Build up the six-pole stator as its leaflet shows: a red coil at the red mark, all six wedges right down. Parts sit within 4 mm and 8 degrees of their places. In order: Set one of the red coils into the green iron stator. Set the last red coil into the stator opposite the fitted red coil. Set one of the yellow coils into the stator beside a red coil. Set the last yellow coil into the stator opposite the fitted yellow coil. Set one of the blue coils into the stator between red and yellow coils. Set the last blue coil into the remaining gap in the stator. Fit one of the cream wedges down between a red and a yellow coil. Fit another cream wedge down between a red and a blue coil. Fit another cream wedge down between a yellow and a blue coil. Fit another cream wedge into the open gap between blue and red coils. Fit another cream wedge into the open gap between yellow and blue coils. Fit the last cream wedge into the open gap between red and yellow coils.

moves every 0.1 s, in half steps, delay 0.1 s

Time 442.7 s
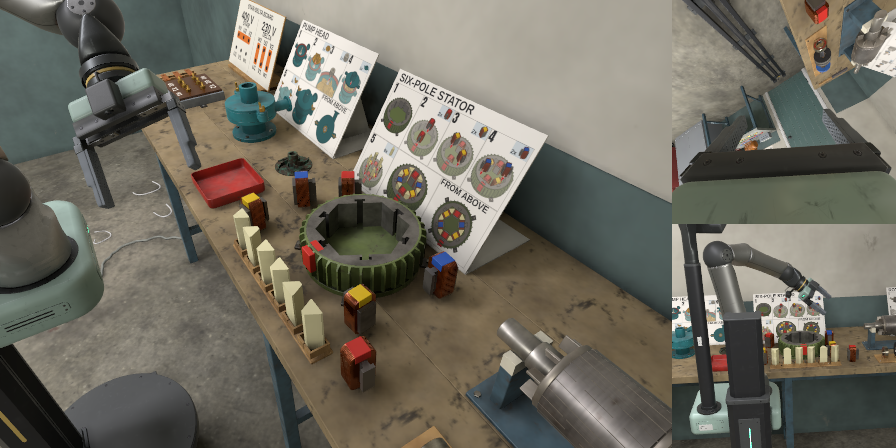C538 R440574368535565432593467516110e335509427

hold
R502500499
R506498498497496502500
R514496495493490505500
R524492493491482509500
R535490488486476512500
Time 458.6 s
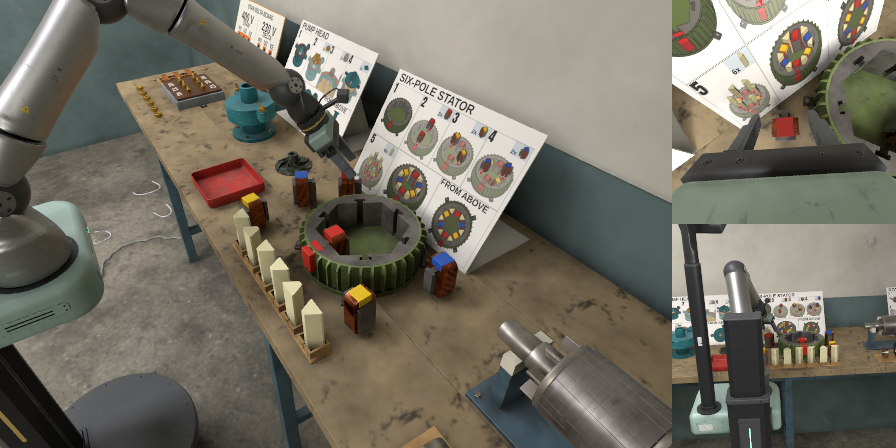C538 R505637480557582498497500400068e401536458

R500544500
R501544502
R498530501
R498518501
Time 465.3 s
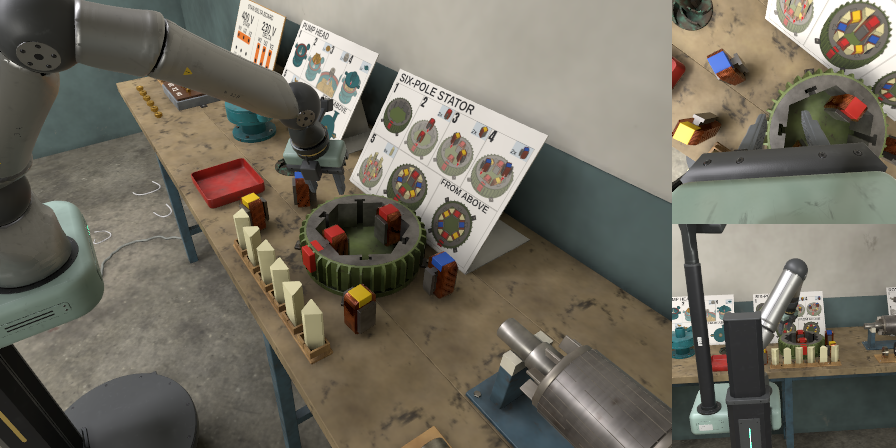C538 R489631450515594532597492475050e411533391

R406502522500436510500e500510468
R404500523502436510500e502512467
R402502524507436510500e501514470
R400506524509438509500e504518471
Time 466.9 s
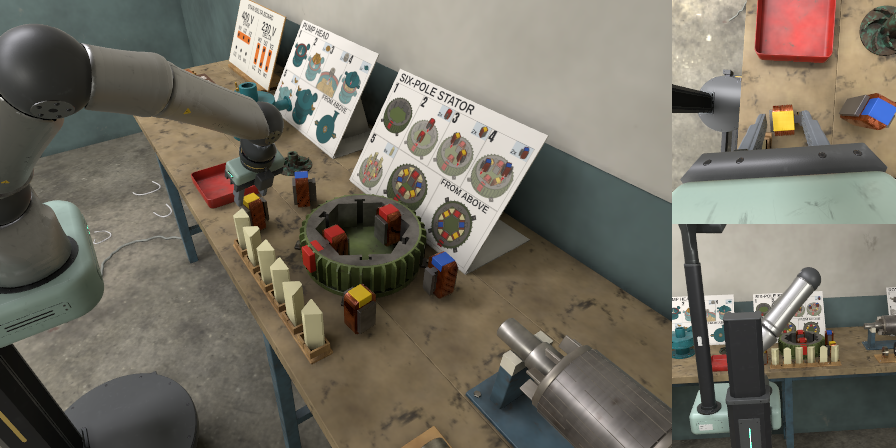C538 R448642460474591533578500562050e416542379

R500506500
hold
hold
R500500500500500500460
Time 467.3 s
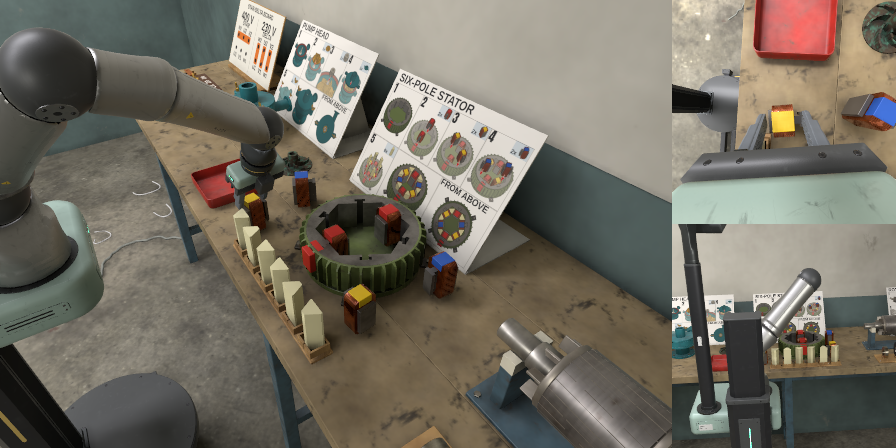C538 R448644460474591533578500562050e416543380

R500500500500500500460
R500500500500500500460
R500500500500500500490
R500500500500500500490
R500500500500500500490
hold
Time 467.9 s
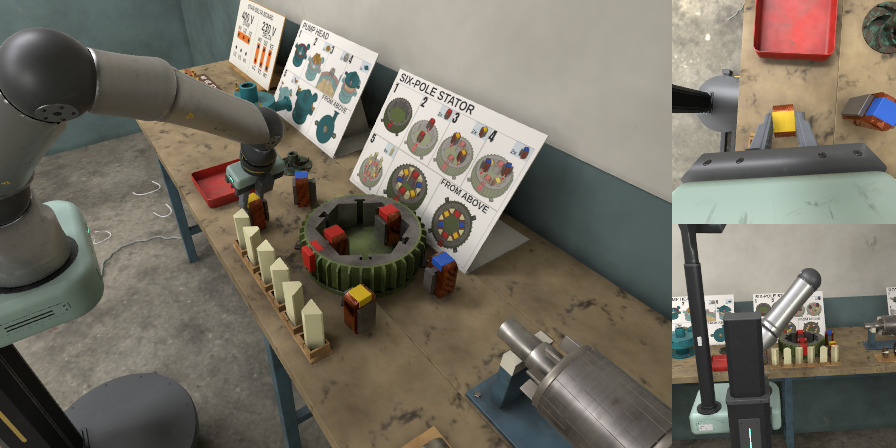C538 R448644460474591533578500562030e416543379

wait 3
R501466502500512500500
R502430503500524500500
R504406502500540500500
R510398498500554500500
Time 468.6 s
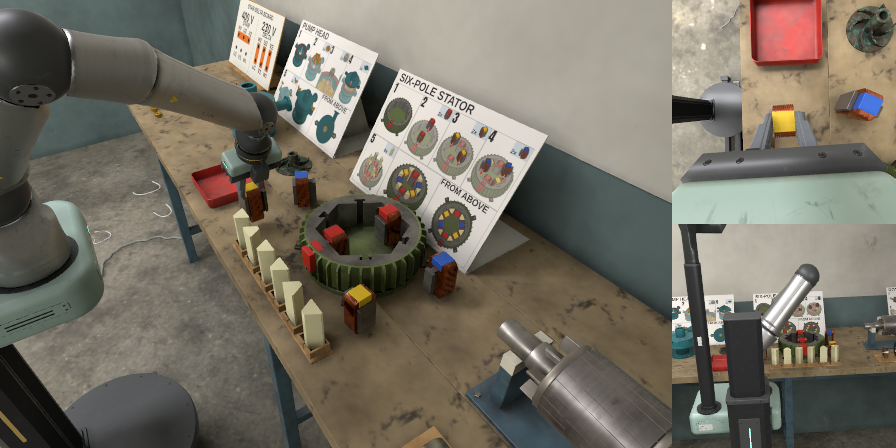C538 R448635460478591536586500552030e411538379

R524404488500560500500
R537420476500560500500
R556446466500560500500
R565468457500560500500
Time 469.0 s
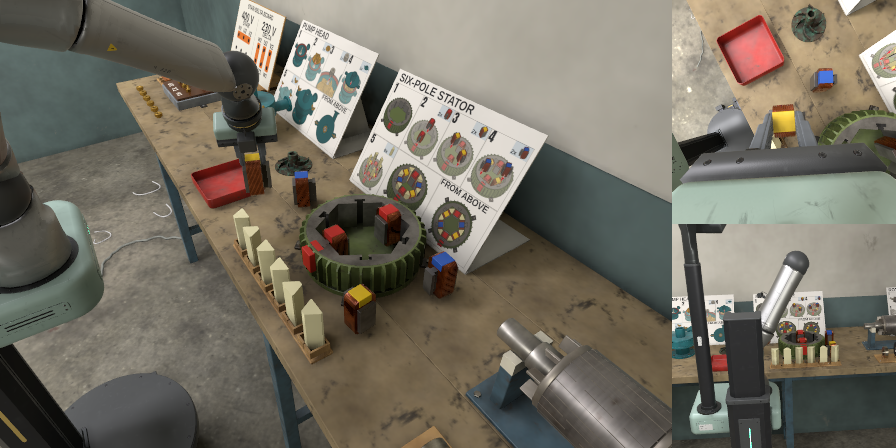C538 R454616457497591542600500508030e393523382

R572484452500560500500
R569492449500560500500
R569494449502560499500
R569494449502560499500
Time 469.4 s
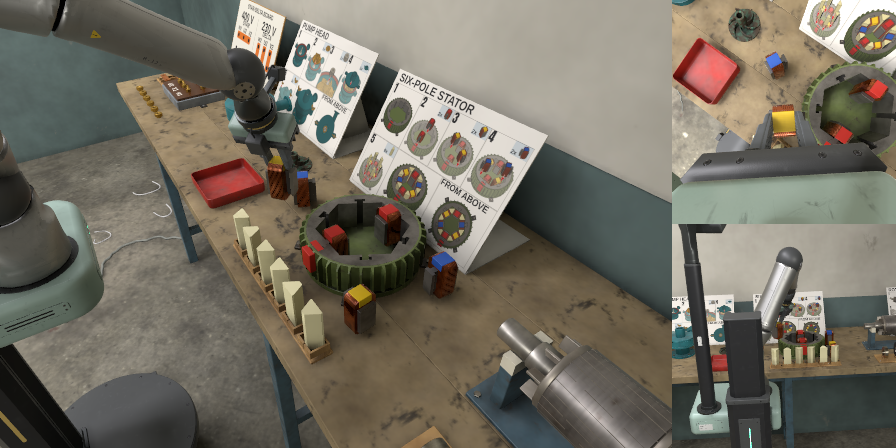C538 R470614446516591539592500462030e389519387

R568496447500562500500
R570496446500562500500
R570494446500560500500
R572494442499560498500
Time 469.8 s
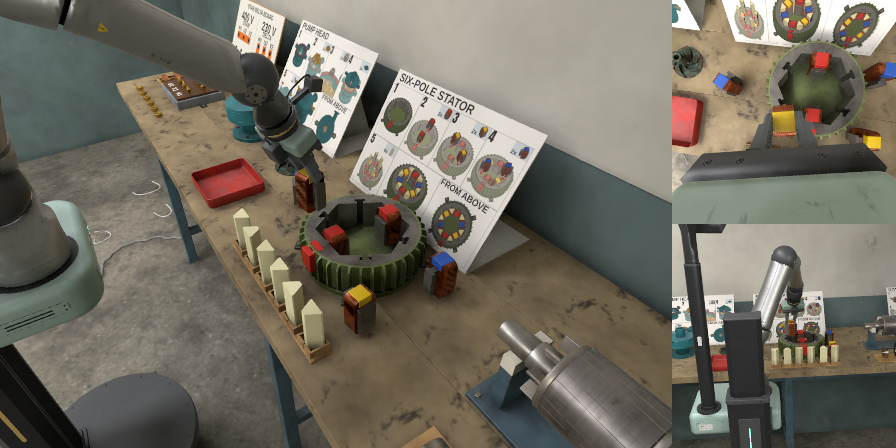C538 R486614435532591528564501424030e390518393

R572496442499560498500
R574500441500560500500
R572514442500558500500
R562530449499552498500
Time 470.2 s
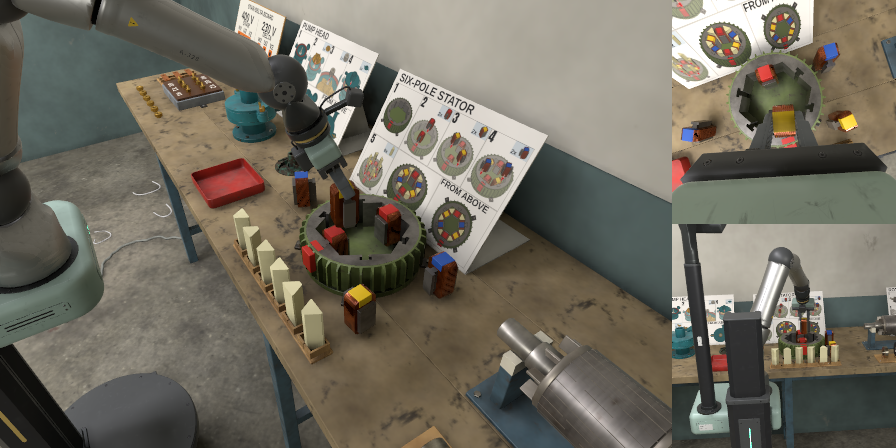C538 R502615422541591510523501403030e397521400

R537538469499534498500
R512534489499516498500
R499518496499506498500
R498504501
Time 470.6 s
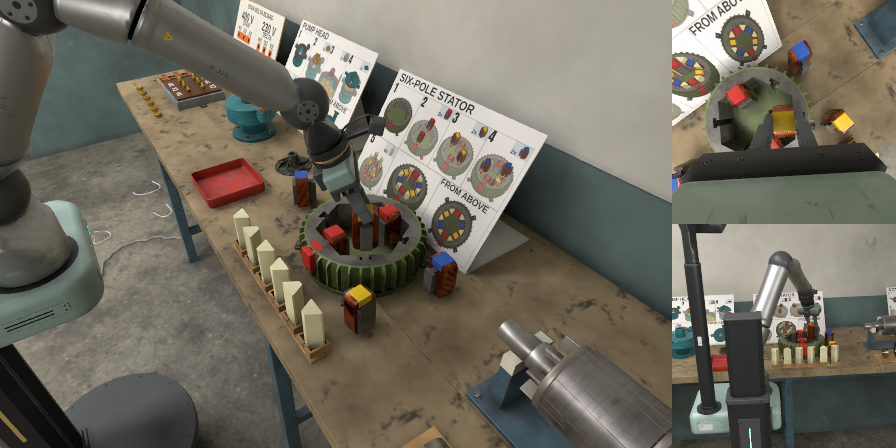C538 R509623416543591501501500400030e406526405

hold
R498496501500500500500
hold
R499502498
R499510498500498500500
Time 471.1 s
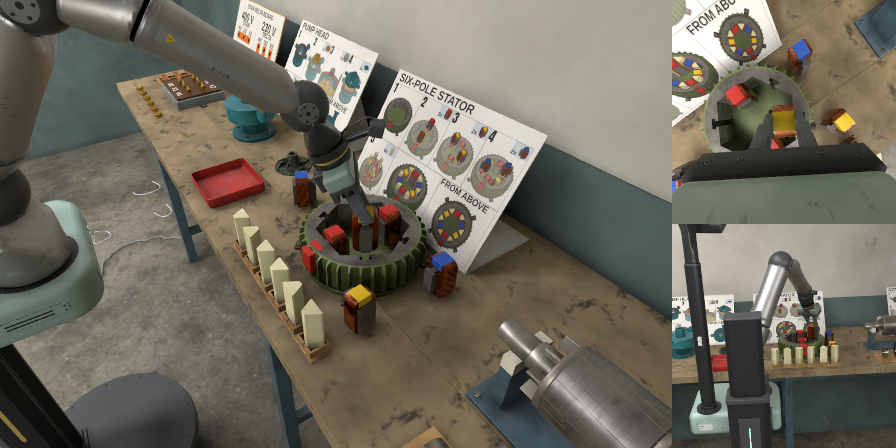C538 R509624416542591500500500400030e406526405

R498516501
R498516501
R498516501
R497514500e509508496
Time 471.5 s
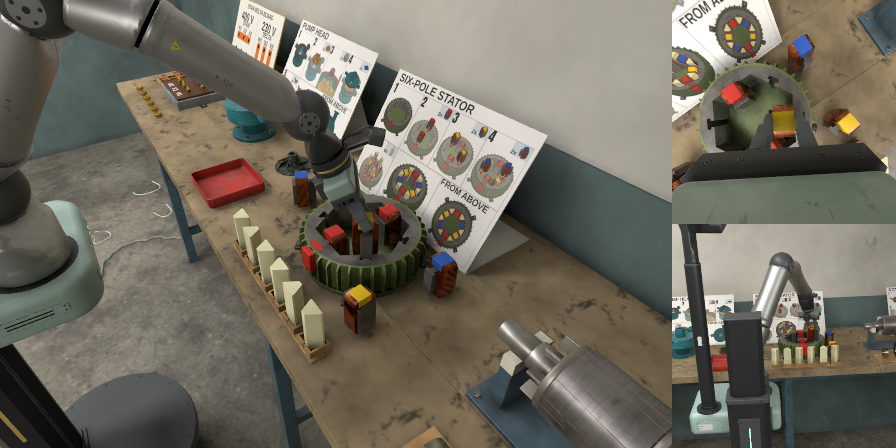C538 R509628416542591501501500400030e408527405

R498508501500500500500e505506494
hold
hold
hold
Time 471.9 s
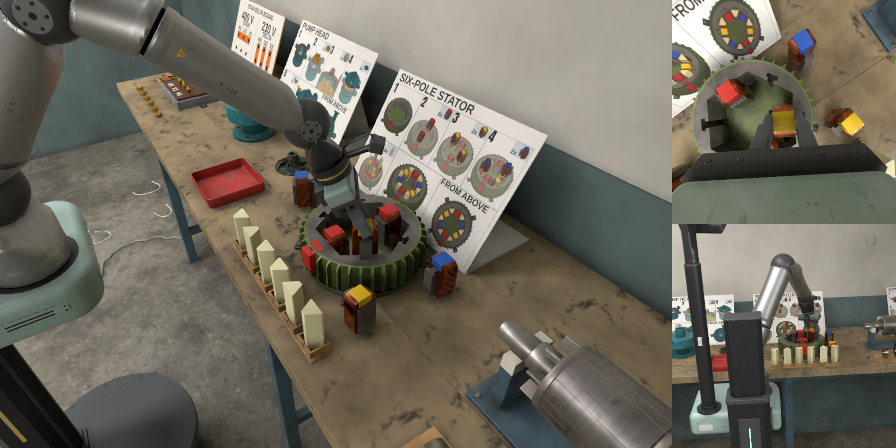C538 R509631416542591500501500400030e409529405

hold
hold
R498492501
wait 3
R498518501
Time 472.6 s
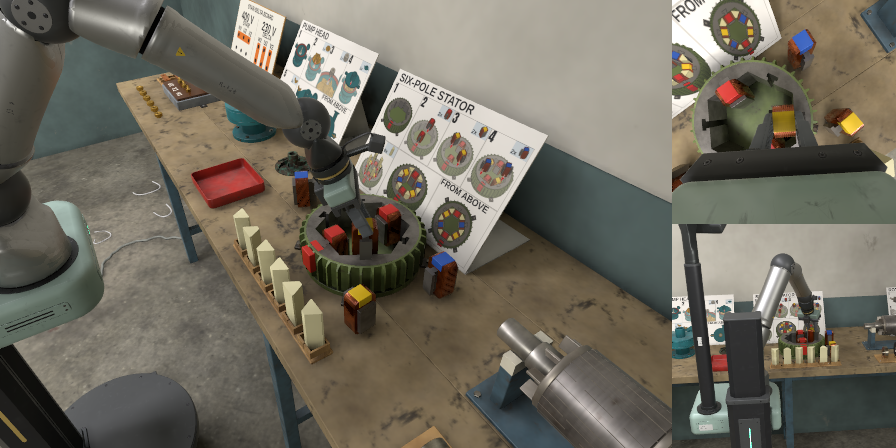C538 R509630416542591500501500400030e409528405

R498542501
R500544500
R497530500
R497518500
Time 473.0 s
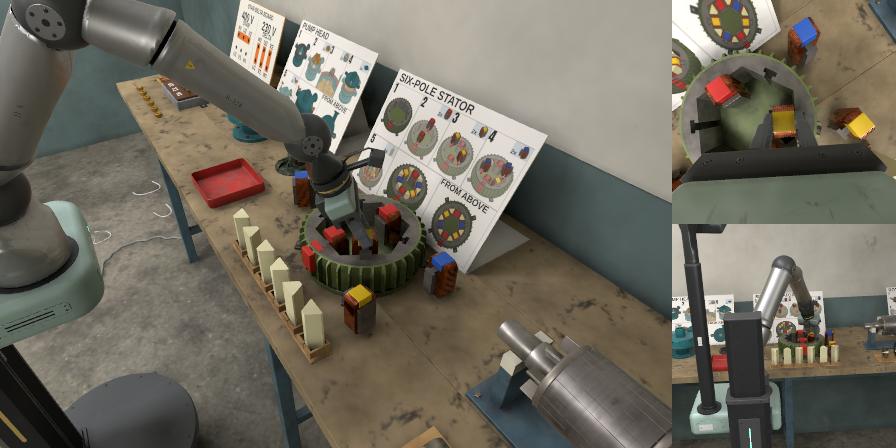C538 R509638416542591500501500400030e412531405

R500512500500500500510
hold
hold
R497504500
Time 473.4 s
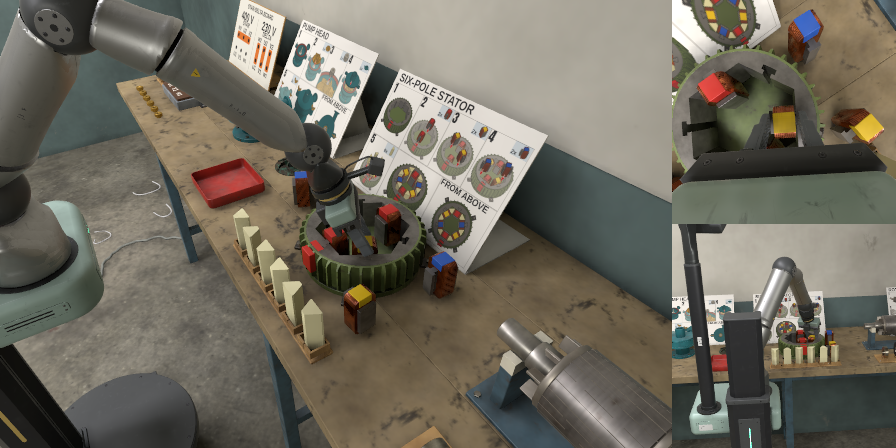C538 R510641416542591501501500400040e414532406

hold
hold
hold
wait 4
R499472491500494500500
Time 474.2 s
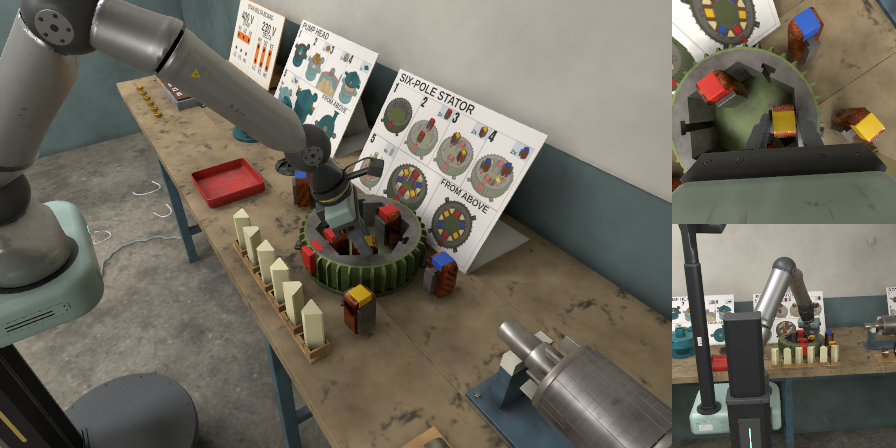C538 R509641416542591501501500400040e414532406

R498448480500488500500
R494456460502478499500
R493480449503468498510
R492492440503464498500
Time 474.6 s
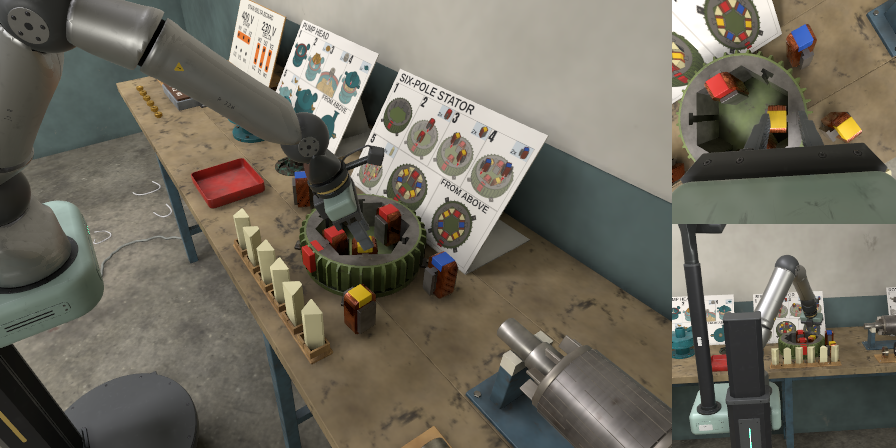C538 R509634412542590505511500401040e410530398

R492494442504464495500
R493496444503464493500
R493498444503464493500
R492502442504464492500
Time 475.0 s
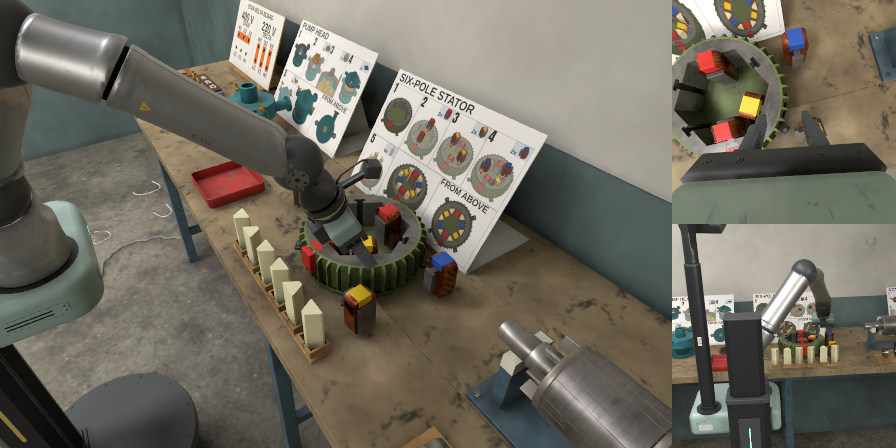C538 R507632398542589518538501407050e405533378

R492508442503468491500
R494520460503478493500
R497530482502488496500
R500524493
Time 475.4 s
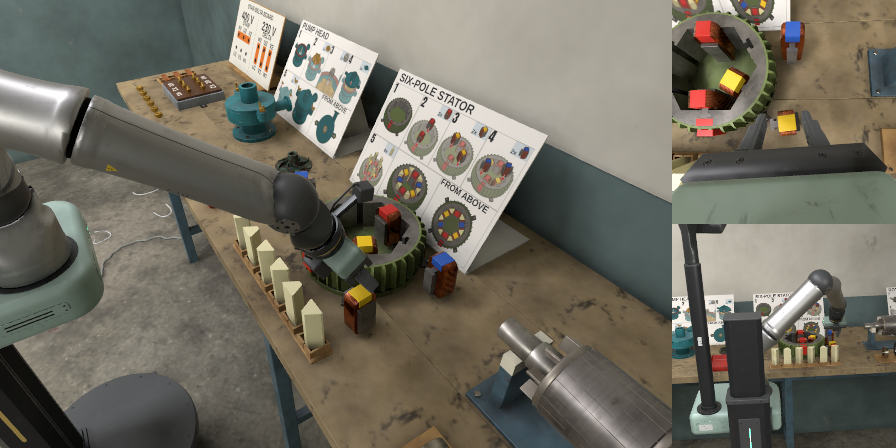C538 R505634387542586530558500419050e401542360

hold
hold
hold
R501516502
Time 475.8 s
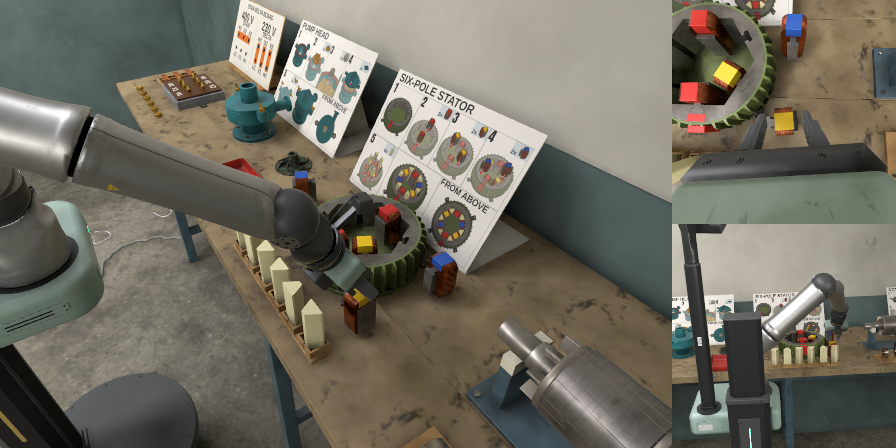C538 R505637386542585531560500420050e402544358

R500532503499500498500
R498532501
R500520500
R500512500
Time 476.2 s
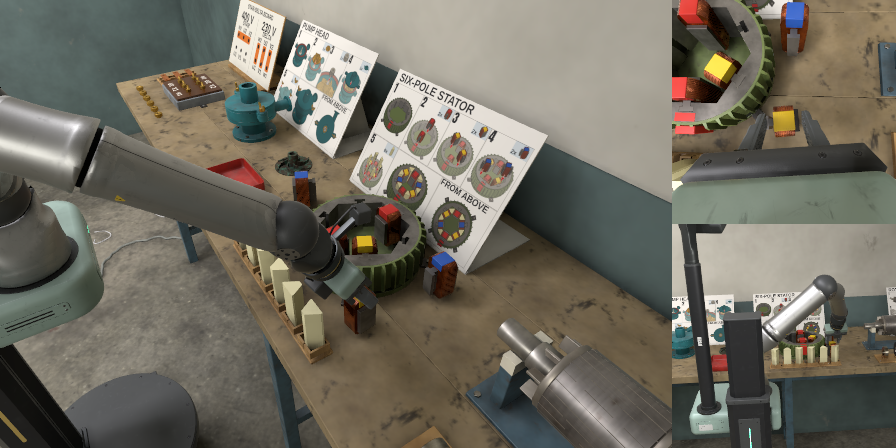C538 R505643386543585531559499420050e403546358

hold
hold
R500500500500500500460
R501500502500500500460
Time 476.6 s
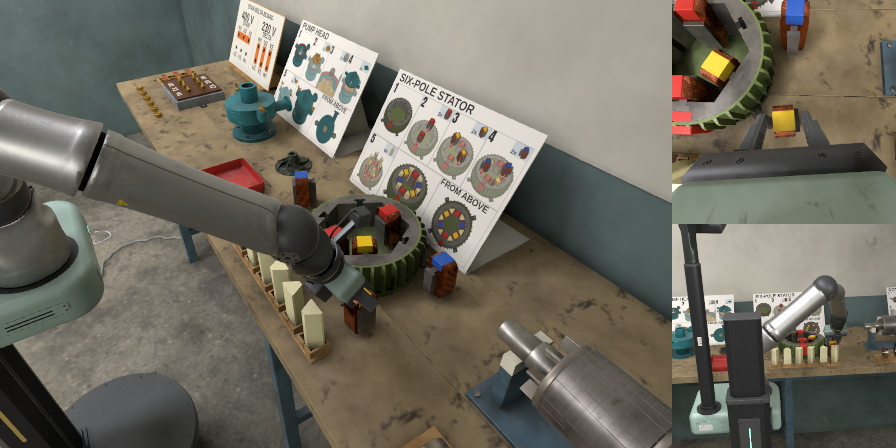C538 R505644386543585531560499420050e404547357

R501500502500500500462
hold
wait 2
R500468500500502500500
R500432500500508500500
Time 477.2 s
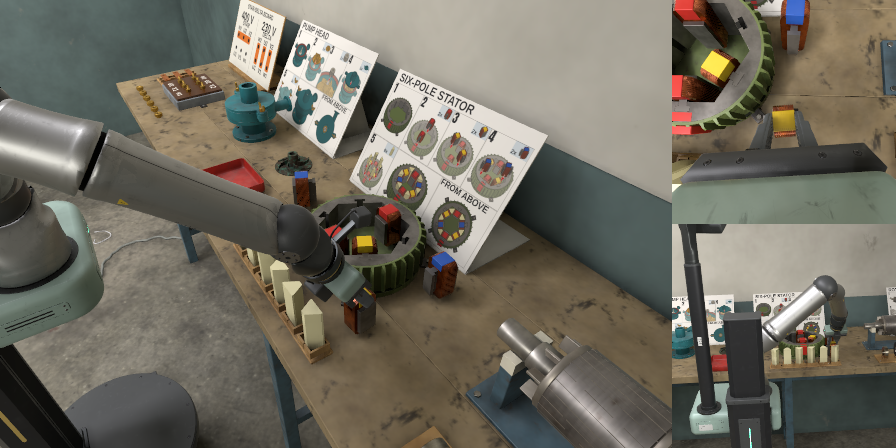C538 R505644386542585530560499420030e404547358

R502406503502514499500e469450526
R504398512502518499500e469446536
R504410534500520500500
R504430561499522498500
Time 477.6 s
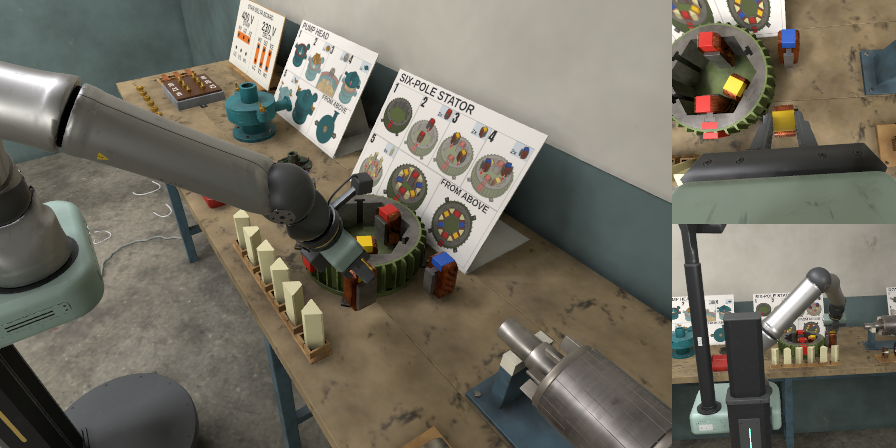C538 R505627388544585527551500414030e398537364

R506460581499522498500
R507478590500522500500
R506490593500524500500
R505494594502524499500
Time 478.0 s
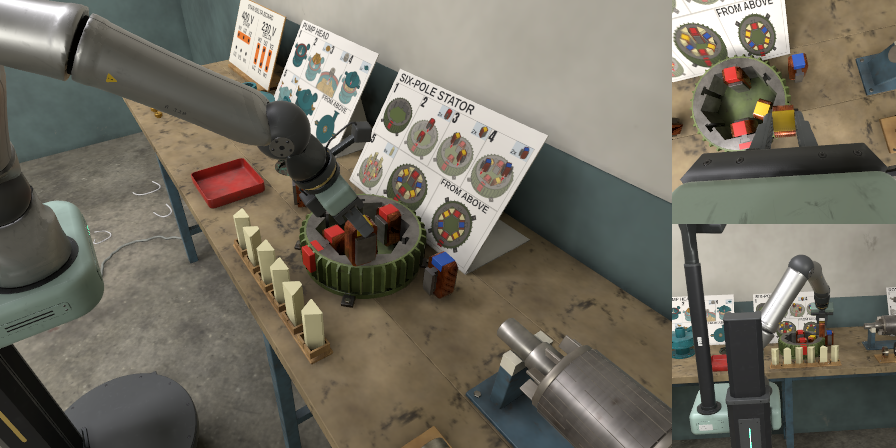C538 R507617404548586518536499407030e398527382

R503494595502524499500
R505494594500524500500
R505494594500522500500
R505496594500522500500
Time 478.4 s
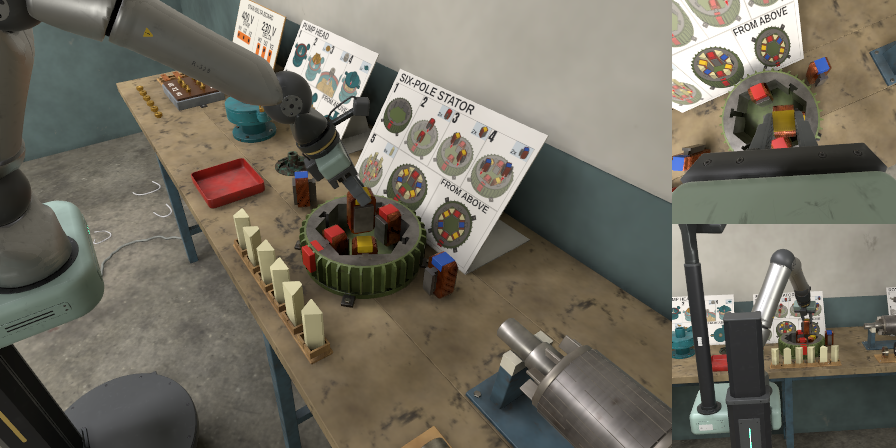C538 R508617425551586509518500402030e401523403

R504500590500520500500
R504508583502516499500
R502520552502510499500
R499526523500506500500
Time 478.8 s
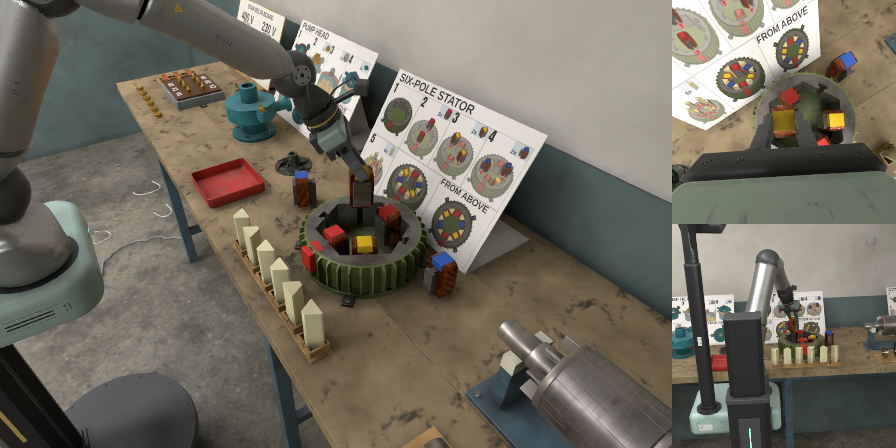C538 R509619446551586502503500400030e404524420

R498516504
R498502501
hold
hold
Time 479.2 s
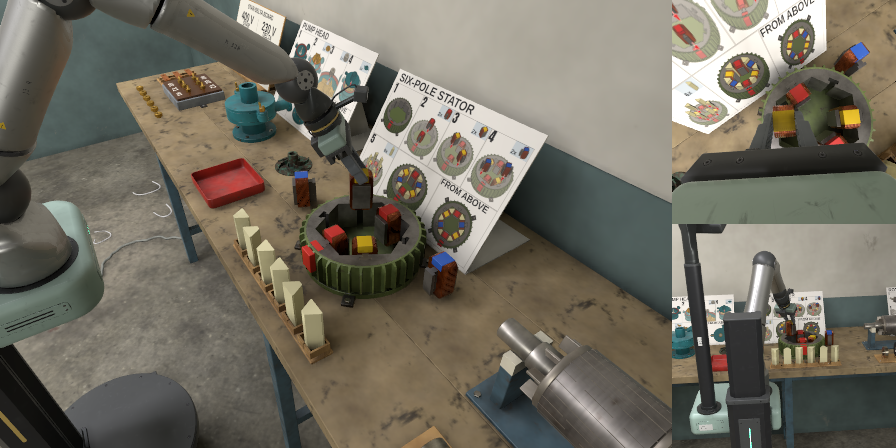C538 R509623449551586500500500400030e406526424

R497504500500498497500
R497512500
R497516500
R498516501
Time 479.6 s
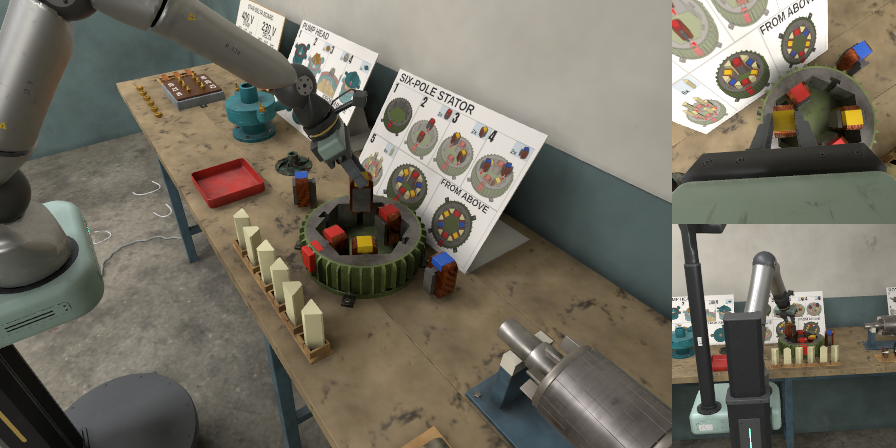C538 R509625449552585501501500400030e406526424

R497516500
R497514500
R498508501
hold
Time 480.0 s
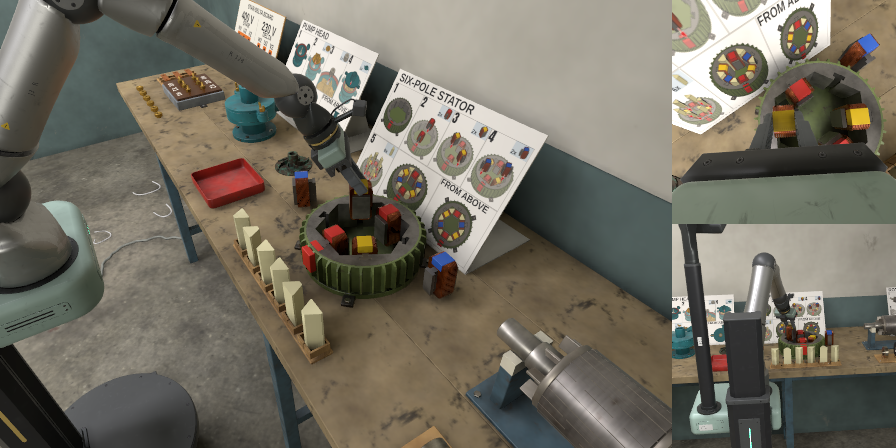C538 R509630449552586501501500400030e408528425

hold
hold
R497518500
R497540500
R500544500
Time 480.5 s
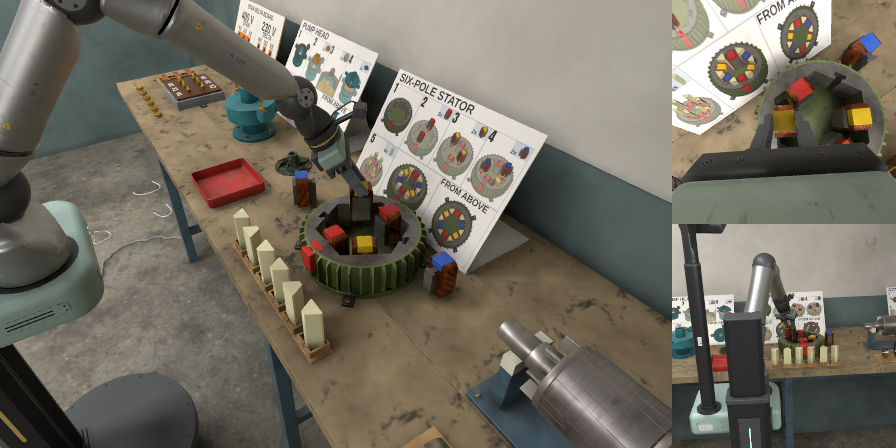C538 R509632448552585501501500400030e409529426

R498530501
R498518501
R500512500500500500510
hold
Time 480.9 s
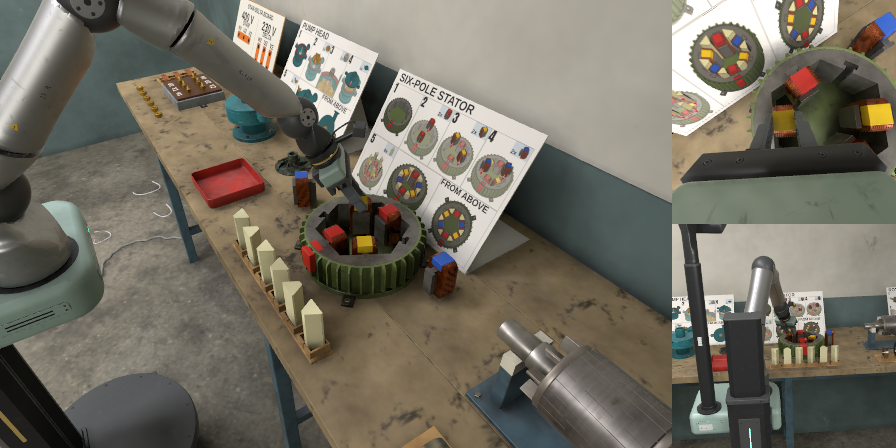C538 R509641449552586501501500400030e412532429

hold
hold
hold
hold
hold
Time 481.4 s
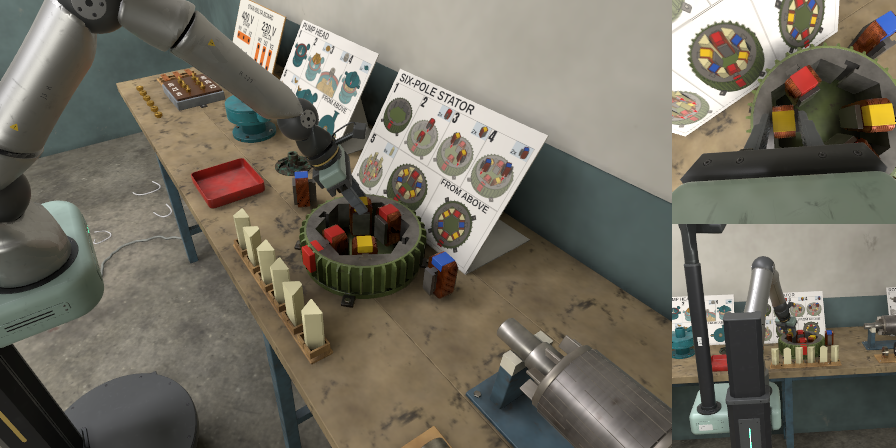C538 R509641449552585501501500400040e412532429

R493472505e488486489
R484448516e472472488
R463456538500498500500e461470507
R445480561500496500528e457474530
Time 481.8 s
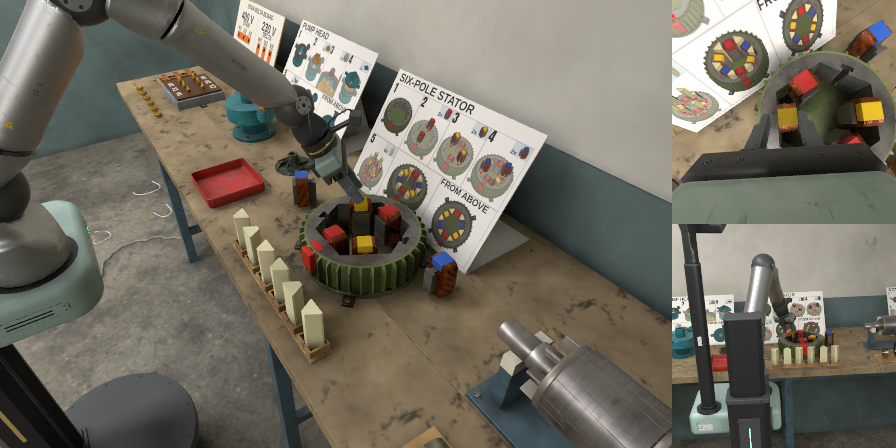C538 R507635450552585501501500400040e409529428

R436490569500496500500e454478539
R433492569500496500500e454480539
R432496570500496500500e458482537
R433498569500496500500e459486536
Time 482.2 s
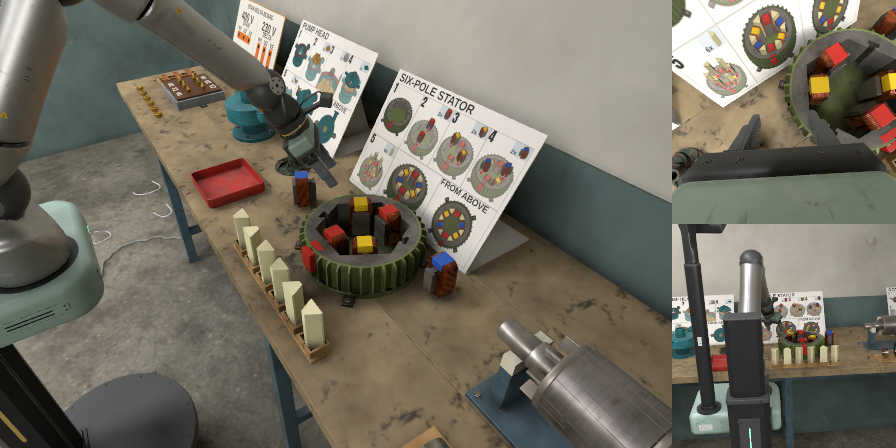C538 R492632466552585503505500400068e399524435

R437504566500496500500
R443512562
R463522541498498501500
R484530516
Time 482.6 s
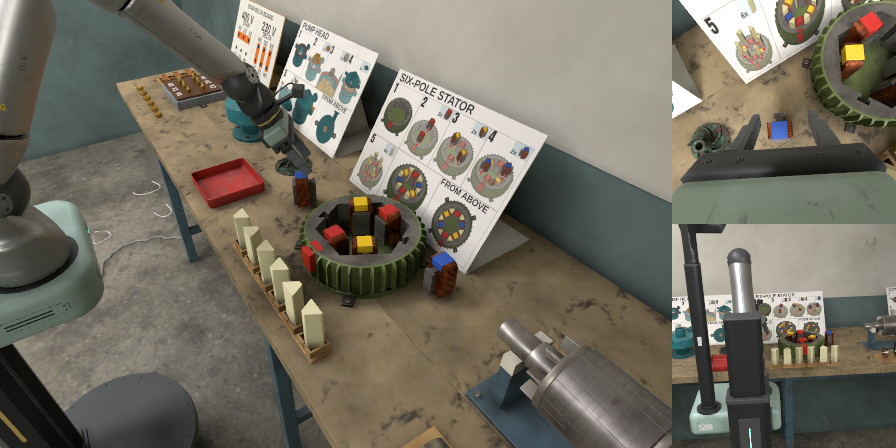C538 R478633480552585504507500400068e390522444

R497522502
hold
hold
hold
R500522503
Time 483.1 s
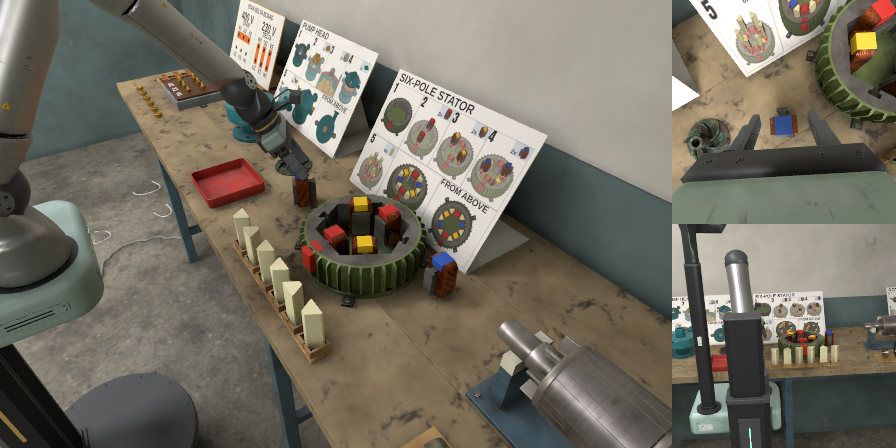C538 R477637481552586504508500400068e391523448

R498542504
R496542505
R498530501
R499518498
